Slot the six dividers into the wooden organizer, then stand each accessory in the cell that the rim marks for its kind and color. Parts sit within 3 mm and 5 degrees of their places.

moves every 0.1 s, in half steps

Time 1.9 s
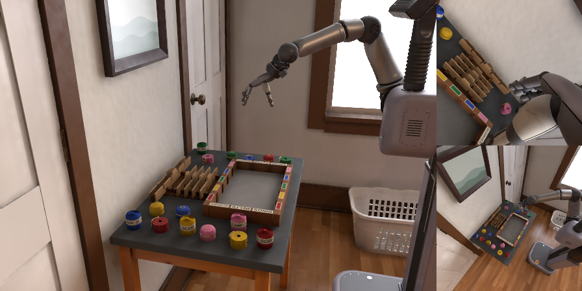C521 R533585575500600500404500528081t513490603i518589604m503590605r489590602e627524587

R502498499
R502494499
R502482499e500482500
R499464498e500464500
R499444498e500448500
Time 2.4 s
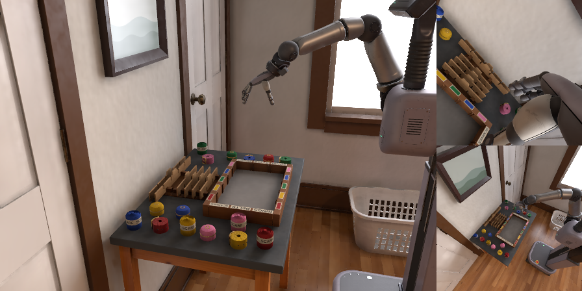C521 R533582576500600500404500528081t513490603i518589604m503590605r489590602e627522587

R501432497e501442502
R501432497e503442501
R501436497e502444499
R500442500e500446500
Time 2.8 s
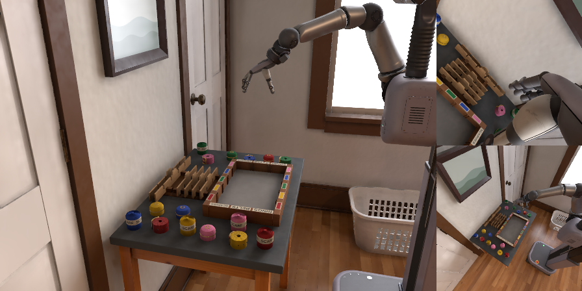C521 R533572575500600500404500528081t513490603i518589604m503590605r489590602e627512587

R500446500e500446500
R500454500e497446499
R501468497e497456499
R501484497
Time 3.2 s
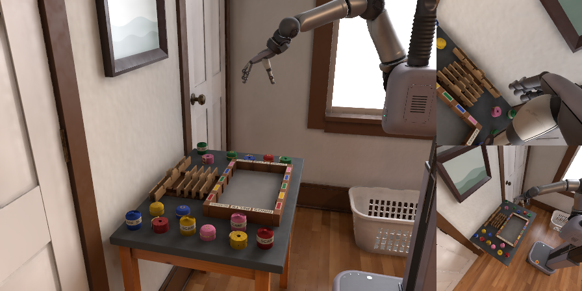C521 R533564576500600500404500528081t513490603i518589604m503590605r489590602e627504587

hold
hold
hold
R511514500500498500500t500504501i500495501m500495500r500495500
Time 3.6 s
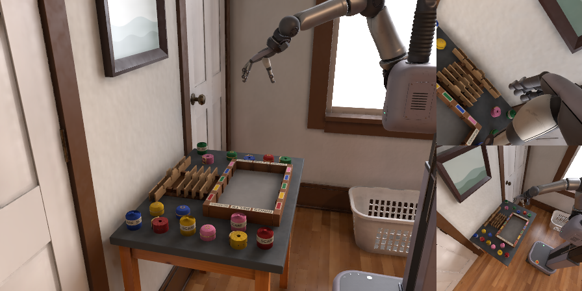C521 R533563575500600500404500528081t513490603i518589604m503590605r489590602e627502587

R524534502t500512501i500488501m500488500r500488500
R544564504500494500500t500511501i500487501m500488500r500488500
R559588505500492500500t500513500i500489500m500488500r500489500
R570604505500492500500t500511500i500489500m500488500r500488500
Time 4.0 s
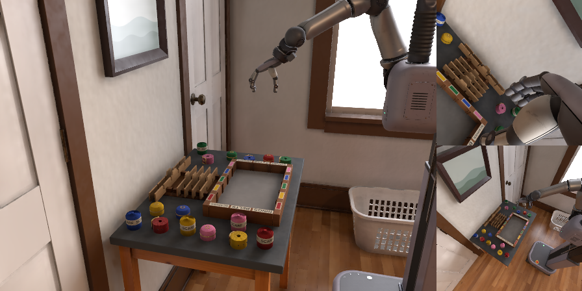C521 R539574576500600500403500525058t513504605i518574606m503575605r490576602e629501586

R574612506500490500500t500512500i500489500m500488500r500488500
R575614508500490500500t500512500i500489500m500488500r500488500
R572610507500492500500t500511500i500488500m500488500r500488500
R560590507500494500500t500510500i500487500m500488500r500488500
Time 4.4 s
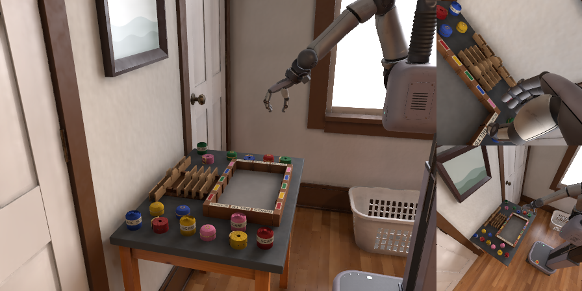C521 R551593577500600500402500520030t513517605i518560606m503560605r490560602e632500578

R546566505500494500500t500510500i500494500m500495500r500494500
R527538503t500503500i500495500m500494500r500495500
Rt500504500r500497500
R504506501t500503499i500495499m500498499
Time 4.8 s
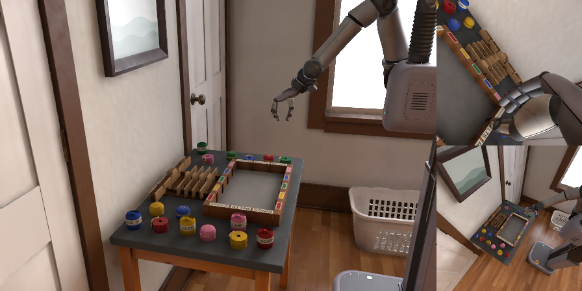C521 R556599578500600500402500518017t513523605i518553606m503553606r490554602e631502572

Rt501514496i500491497m500496498
Rt500502500i500500499m500499500
Ri500503501m500500501
B503499504
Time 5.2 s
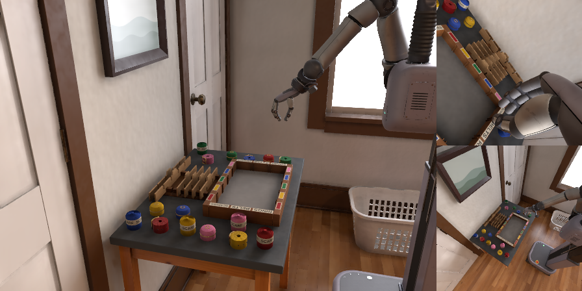C521 R556599578500600500402500518012t513528604i518552605m503552605r490553602e631502572

Ri500502501 B512495515
B524489531
B537484546
B547480557
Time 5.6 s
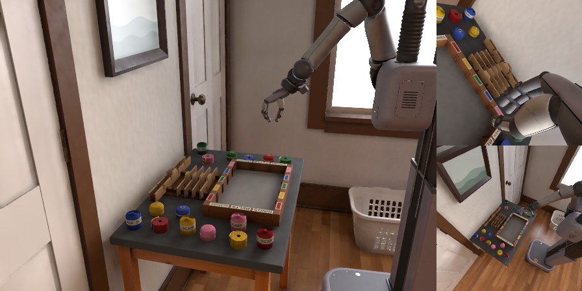C521 R543599574499600500400499507014t512526605i518553606m503552605r490553602e620502575

B554478565
B556478570
B556478570
B552480565
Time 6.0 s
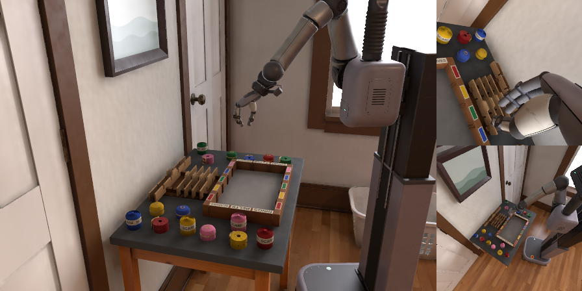C521 R518599564500600500401500487014t512526605i518553606m503552605r490553602e594502580

B545482556
R503498497 B535486544
B523490529
B510496513
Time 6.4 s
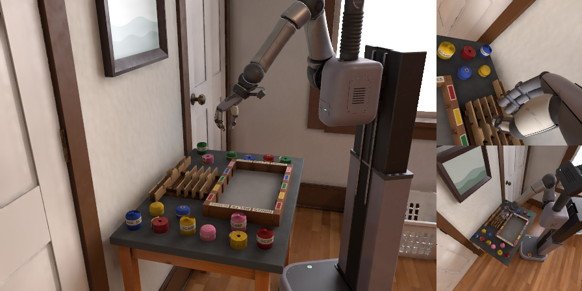C521 R504600555500600500403500476014t512526605i518553606m503552605r490553602e577502581

hold
hold
hold
hold
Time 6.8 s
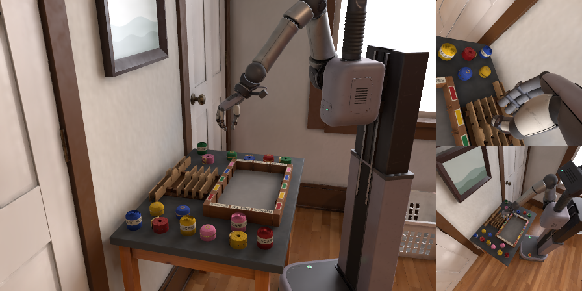C521 R506599555500600500403500476014t512526605i518553606m503552605r490553602e576502580

hold
hold
hold
hold
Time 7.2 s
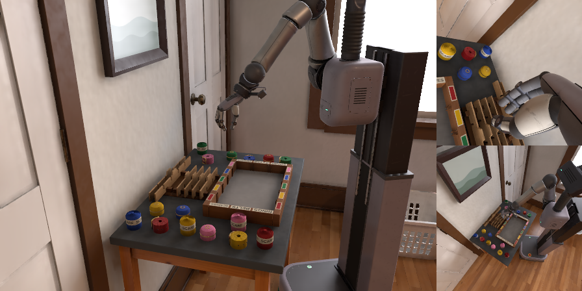C521 R505599555500600500403500476014t512526605i518553606m503552605r490553602e576502580

hold
hold
hold
Re495498510
hold
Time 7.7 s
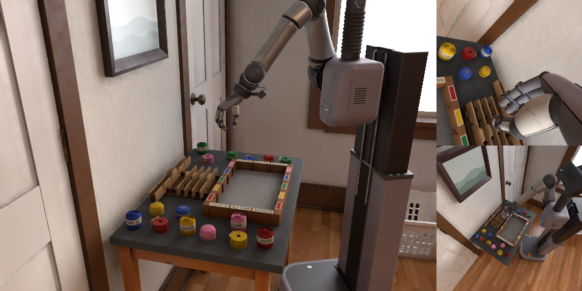C521 R505599555500600500403500476014t512526605i518553606m503552605r490553602e576502581

Re488496519
Re484496527
Re476494540
R500500500e465498559
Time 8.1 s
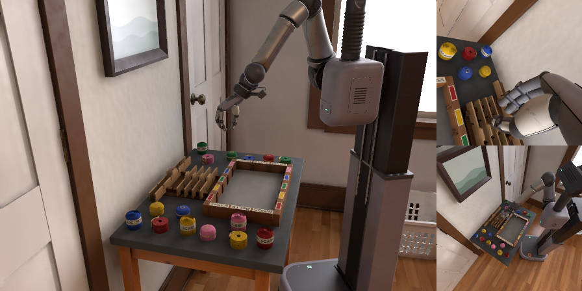C521 R505599555500600500403500476014t512526605i518553606m503552605r490553602e574501585

R487508506500504500500e453504559
R470522517500506500500e442516548
R444540532500514500500e430530529
R419560547500520500500e415546517
